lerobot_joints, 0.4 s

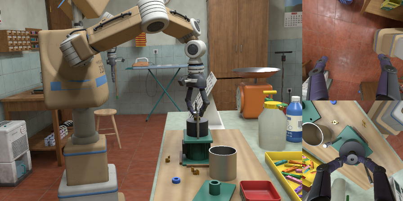R joints 116 28 -124 87 -70 23 28, 446 -287 201, 0 0 -100, -46 89 0, 23, tips 0 -21 146, 0 19 146. L joints -40 138 -81 79 49 42 -134, 166 714 232, 0 0 -100, 0 -100 0, 126, tips 0 75 146, 0 -74 147. Torso joints 539. Base. Camera 117 -1365 470, 14 97 -19, 99 -15 -5
{"right_j1.pos": 116.0, "right_j2.pos": 28.3, "right_j3.pos": -123.5, "right_j4.pos": 86.8, "right_j5.pos": -70.4, "right_j6.pos": 23.1, "right_j7.pos": 28.2, "right_grip.pos": 19, "right_thumb_x.pos": 0.0, "right_thumb_y.pos": -21.0, "right_thumb_z.pos": 145.9, "right_index_x.pos": 0.0, "right_index_y.pos": 18.9, "right_index_z.pos": 146.2, "left_j1.pos": -39.9, "left_j2.pos": 137.7, "left_j3.pos": -80.7, "left_j4.pos": 78.5, "left_j5.pos": 49.2, "left_j6.pos": 42.1, "left_j7.pos": -133.8, "left_grip.pos": 100, "left_thumb_x.pos": 0.0, "left_thumb_y.pos": 74.6, "left_thumb_z.pos": 146.0, "left_index_x.pos": 0.0, "left_index_y.pos": -74.1, "left_index_z.pos": 146.5, "t1.pos": 538.5, "forward.pos": 0.0, "left.pos": 0.0, "turn_left.pos": 0.0}

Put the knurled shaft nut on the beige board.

{"right_j1.pos": 118.4, "right_j2.pos": 27.0, "right_j3.pos": -128.4, "right_j4.pos": 87.8, "right_j5.pos": -66.1, "right_j6.pos": 25.2, "right_j7.pos": -22.6, "right_grip.pos": 5, "right_thumb_x.pos": 0.0, "right_thumb_y.pos": -4.5, "right_thumb_z.pos": 139.6, "right_index_x.pos": 0.0, "right_index_y.pos": -3.8, "right_index_z.pos": 137.0, "left_j1.pos": -40.0, "left_j2.pos": 137.6, "left_j3.pos": -80.6, "left_j4.pos": 78.6, "left_j5.pos": 49.2, "left_j6.pos": 42.0, "left_j7.pos": -133.9, "left_grip.pos": 100, "left_thumb_x.pos": 0.0, "left_thumb_y.pos": 74.6, "left_thumb_z.pos": 146.0, "left_index_x.pos": 0.0, "left_index_y.pos": -74.1, "left_index_z.pos": 146.5, "t1.pos": 539.3, "forward.pos": 0.0, "left.pos": -0.1, "turn_left.pos": 0.0}
